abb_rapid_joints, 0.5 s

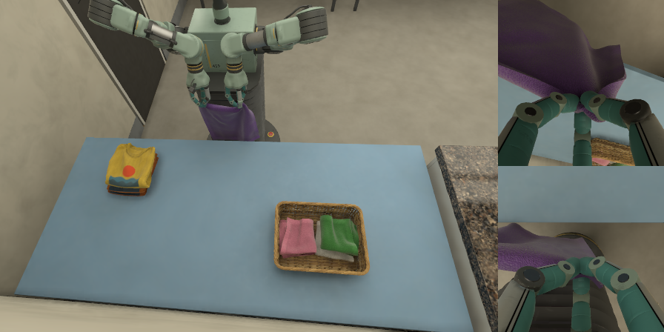R joints 141 20 -112 139 -90 71 26, 321 -72 1005, 24 0 -97, -47 -87 -12, 0, tips 0 -7 147, 5 1 147, -9 6 148. L joints 133 24 -103 140 -97 83 -133, 320 80 1005, 24 0 -97, -75 63 -18, 4, tips 0 8 146, 5 -7 146, -12 -5 145. Torso joints 280. Base. Camera 1082 250 1835, -49 -10 -87, -9 99 -7
T_ROB_R: MoveAbsJ [141.1,20.1,-112.3,138.8,-90.2,70.7,26.3], vmax, fine, tool0;
T_ROB_R: g_MoveTo 0.0;
T_ROB_R: Set_thumb [0.0,-6.8,146.8];
T_ROB_R: Set_index [4.6,1.4,147.5];
T_ROB_R: Set_middle [-9.1,5.6,148.4];
T_ROB_L: MoveAbsJ [132.8,23.8,-103.0,139.6,-96.7,83.3,-133.3], vmax, fine, tool0;
T_ROB_L: g_MoveTo 4.1;
T_ROB_L: Set_thumb [0.0,8.2,146.4];
T_ROB_L: Set_index [4.8,-7.2,146.1];
T_ROB_L: Set_middle [-12.3,-5.0,144.8];
Set_torso [279.7];
Set_base [0.0,0.0,0.0];

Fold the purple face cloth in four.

T_ROB_R: g_MoveTo 52.2;
T_ROB_R: Set_thumb [0.0,25.6,122.5];
T_ROB_R: Set_index [-34.4,-19.6,106.3];
T_ROB_R: Set_middle [33.1,-18.8,105.8];
T_ROB_L: MoveAbsJ [132.8,23.8,-103.0,139.6,-96.6,83.3,-133.5], vmax, fine, tool0;
T_ROB_L: g_MoveTo 38.6;
T_ROB_L: Set_thumb [0.0,-23.2,123.2];
T_ROB_L: Set_index [-28.1,16.5,110.3];
T_ROB_L: Set_middle [22.9,13.0,113.9];
Set_base [0.0,0.1,0.0];
